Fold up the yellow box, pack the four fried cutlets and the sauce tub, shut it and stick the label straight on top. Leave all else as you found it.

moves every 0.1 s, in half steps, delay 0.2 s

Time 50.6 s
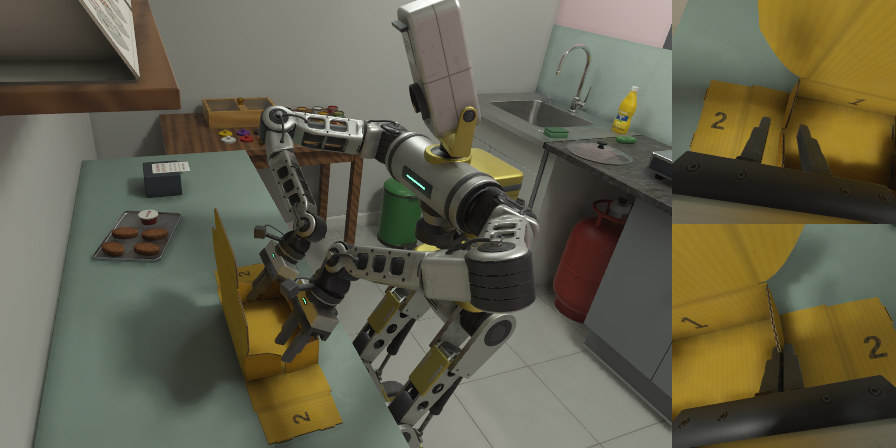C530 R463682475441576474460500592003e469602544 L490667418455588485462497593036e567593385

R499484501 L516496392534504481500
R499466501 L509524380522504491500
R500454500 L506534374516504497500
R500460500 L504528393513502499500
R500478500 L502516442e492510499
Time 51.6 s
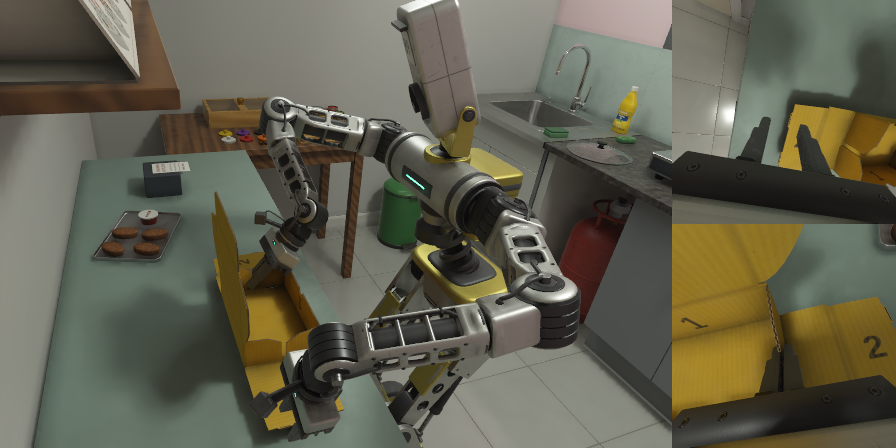C530 R463673475440575474460500592003e470597547 L497665378475594523462469587036e580602380

L501498501
hold
L501498501
hold
hold
L497548505500500500464
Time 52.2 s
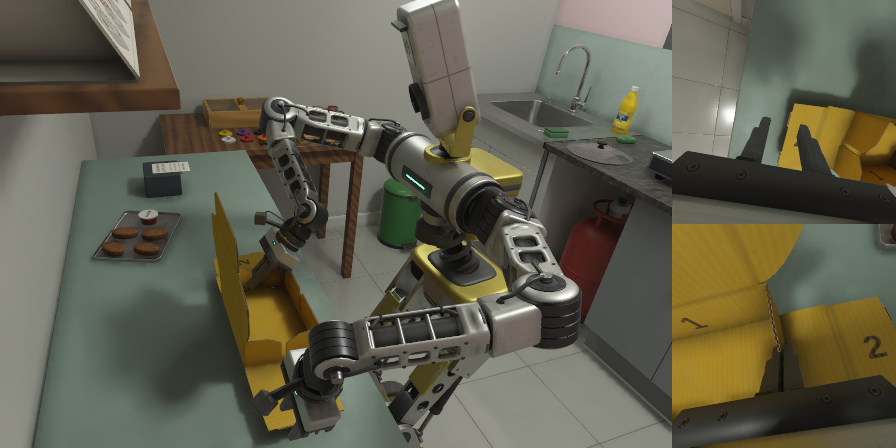C530 R463673475440575474460500592003e470597546 L497665379475594522462469587036e581602380

L492592509
R500500500 L492598512
L492572515
L492538521e481508503
R500502500 L490510525
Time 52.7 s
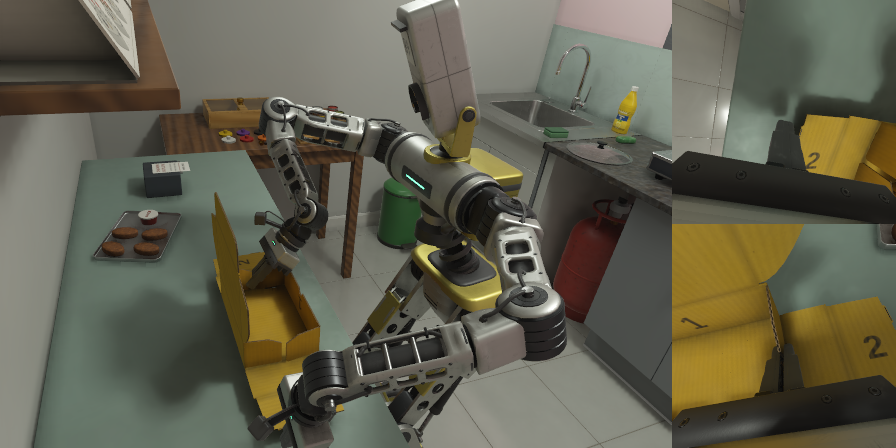C530 R463673475440575474460500592003e470597547 L495682381475594523462469587000e577607380

R500520500e499508493 L492496518
R501538501499502499500e498520489 L497492508
R503546500e496530490 L497482508
R500544500e498532489 L493468517498498504500
R500528500e499518490 L489450526492496512500
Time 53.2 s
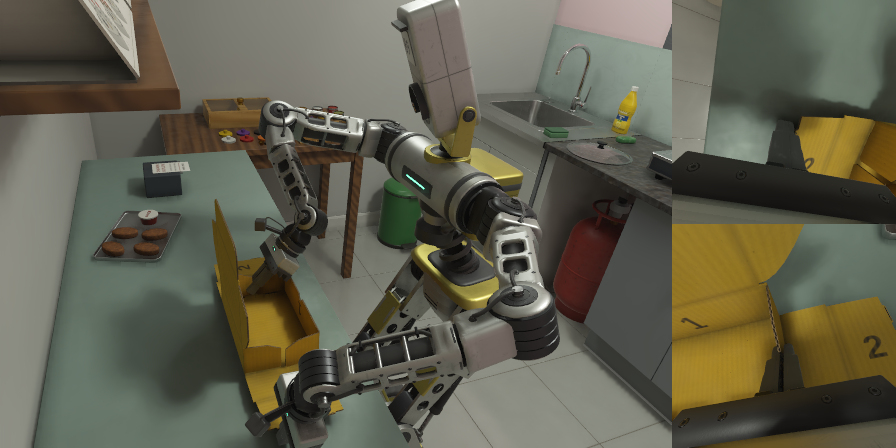C530 R463679475440576474461500592003e470599545 L494683385475594522462469587000e575607380

L485436535486494518500
R500514503500500500500 L481434541485492519500
L479436545485492519500
L476442551485494519500
L471450558485496519500e488468508
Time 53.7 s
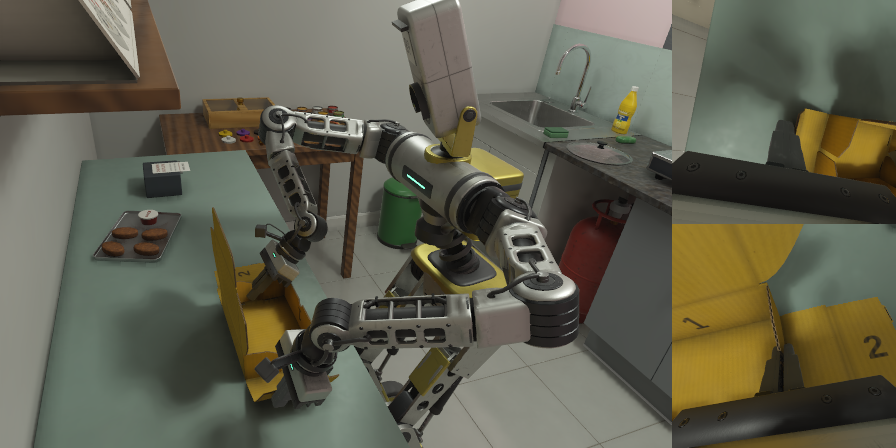C530 R463681475440575473460501592003e469602545 L490669393462592511461473588000e580601380

L467460562482496516500
L465470563477496513500
L465480566473496508500
L468488563473498503500
L479494540483498502500
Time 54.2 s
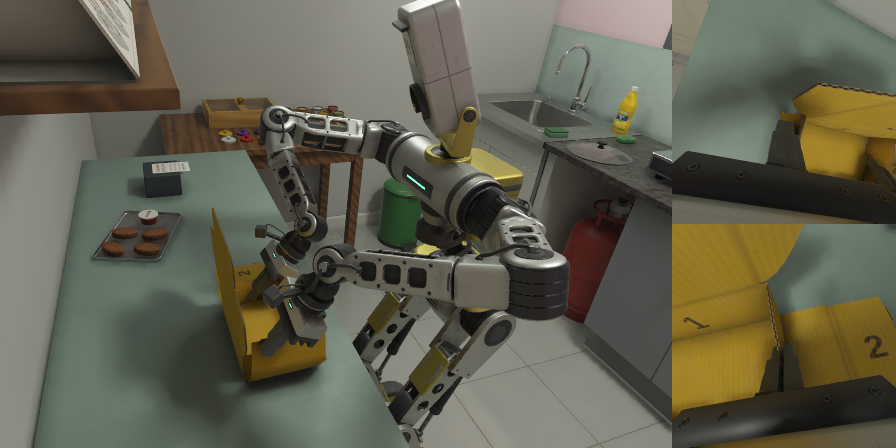C530 R463681475440575474461500592003e469602544 L482657409449585492461485591000e575593383

hold
hold
hold
L499506501496500496540e487492509
L497510505490500495540e478488514
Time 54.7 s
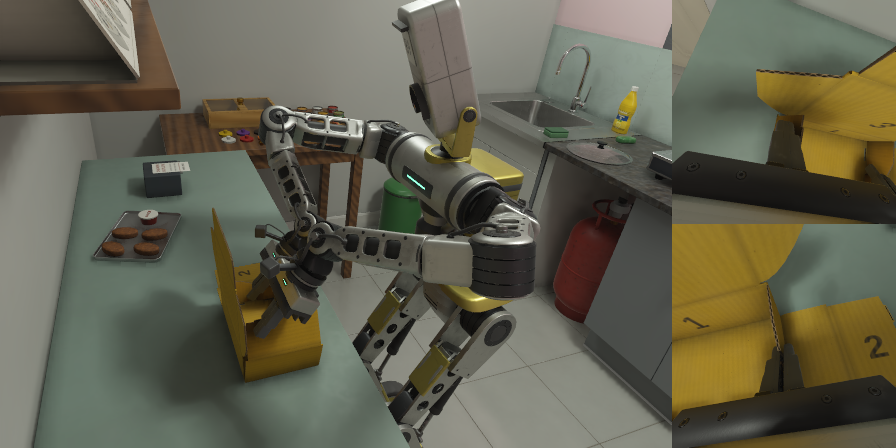C530 R463682475440575474461500592003e469602544 L478655416448583482460495591000e564589387

L492524518492500497540
L487538528497500497531
L487546525
L489544521
L494544511
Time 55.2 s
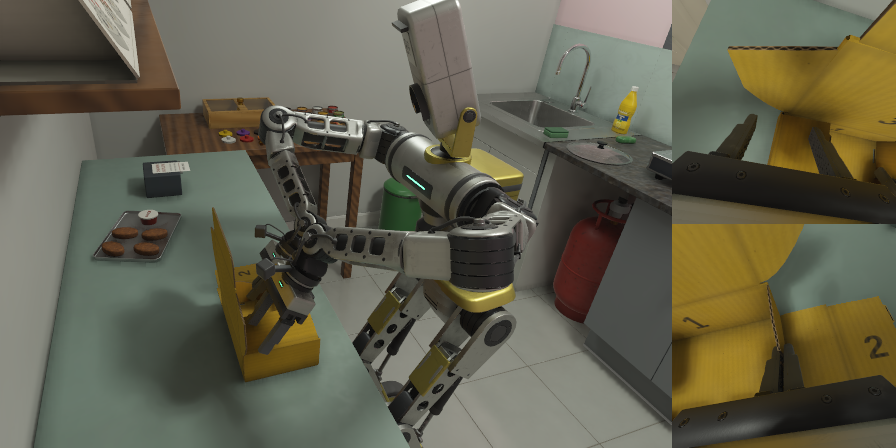C530 R463682475440576474461501592003e469602545 L477661420450584478460500592069e558589390

L495542507
L499542501e489516502
L502542496e493514501
L504538489
L505534485
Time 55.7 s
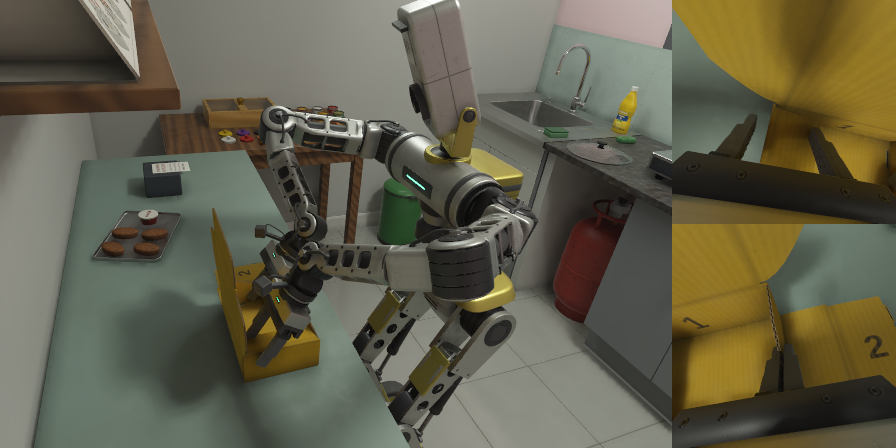C530 R463682475440576474461500592003e469602544 L476672422450584478460500592070e552594391

L507530481
L505526482
L504518489
hold
hold
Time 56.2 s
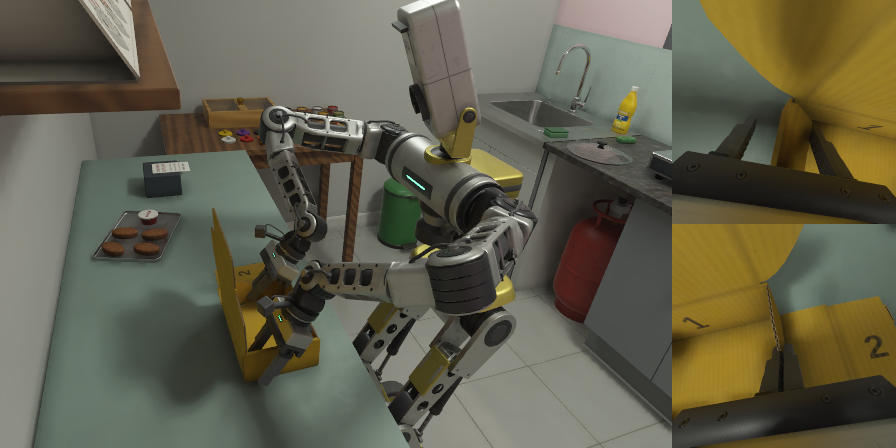C530 R463682475440576474461500592003e469602544 L477680418450584478460500592070e553599390

hold
L500502500500500497460
L499504501500500497460
L497504500500500497460
R500514503 L499502493499500499464
L498500489
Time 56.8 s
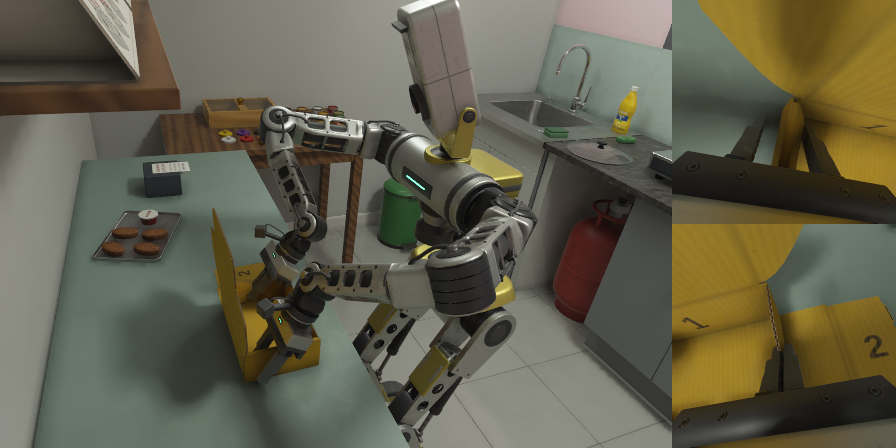C530 R463682475440576474461501592003e469602544 L477680419451584479460499592036e553599390

L499498490
L498498494496498498500
hold
hold
L496506501
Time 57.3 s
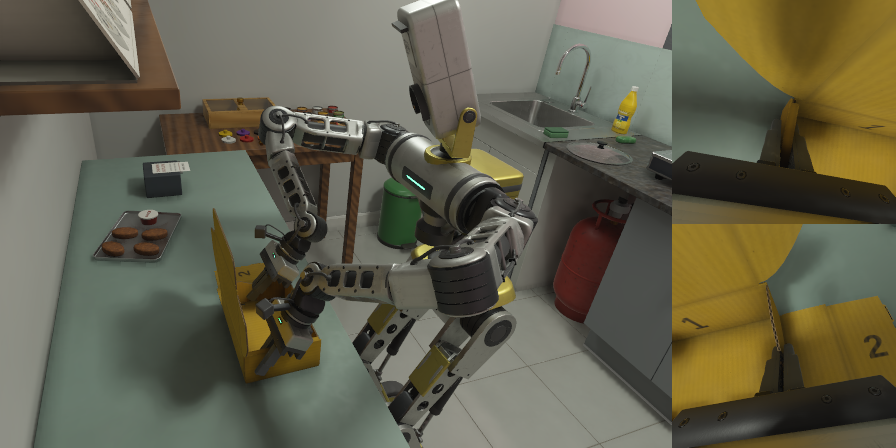C530 R464682475440576474461500592003e469602544 L478680418451585479460500592009e554599389

L497510500
L499510501
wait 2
L499520501500500500507
L499528501
L499536501
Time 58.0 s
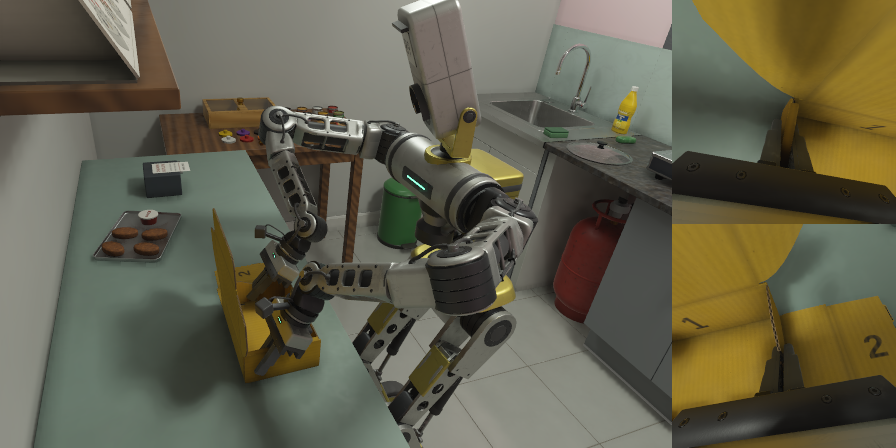C530 R464682475440576474461500592003e469602544 L477680418452585479460500592009e553599390

L499536501
L499532501e490514504
L499534501e490516504
L499534501e491518502
Le493516504
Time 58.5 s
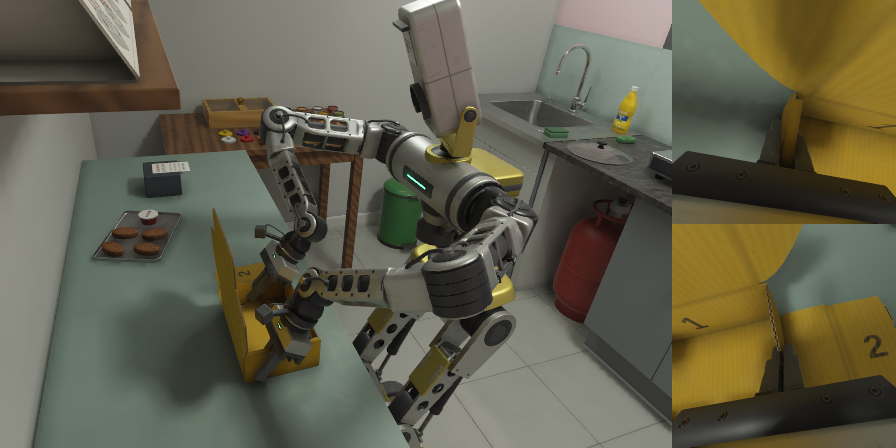C530 R464682475440576474461500592003e469602544 L477683418452585478460501592010e552601390

hold
hold
hold
R498508504500500500533 L497532500500500503490
R498502504
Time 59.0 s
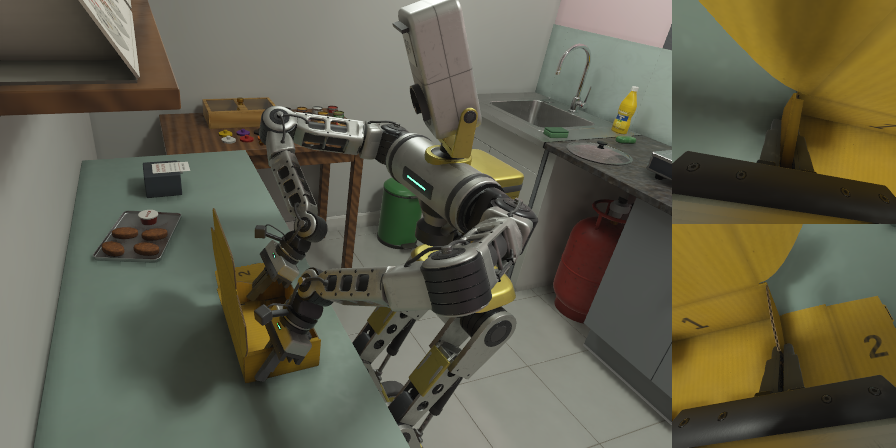C530 R464682475440576474461500592003e469602544 L478684418452585479460501592010e552601390

hold
R499494501
R504454502
R505414506500498497500e508436530
R494410527501498480500
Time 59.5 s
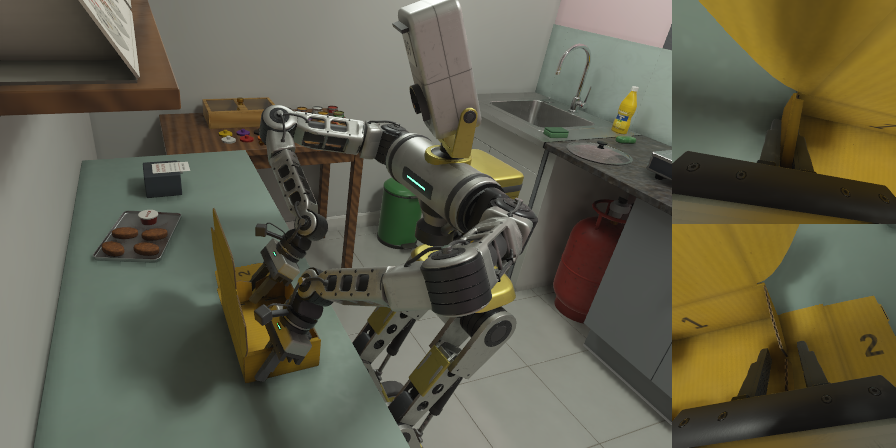C530 R464680476440576474461500592036e469602545 L478684418453585479460501592009e552601390

R476426548502498463500
R461446567502496448500
R450462576497494439500 L497528500
R435490584493494447500 L497508500
R424520592492494461500 L497484500
